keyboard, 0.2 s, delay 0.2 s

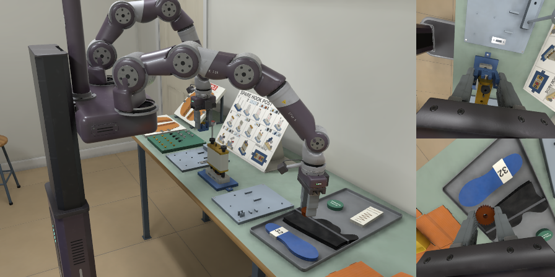R 302 609 998, 0 100 0, -14 0 99, 34. L -18 526 1520, 0 100 1, 88 0 48, 43. Base. Camera 742, 0 36 93, 100 -1 0

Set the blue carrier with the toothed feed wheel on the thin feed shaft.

R> x34 L> d16 f1 s23 k1 x10
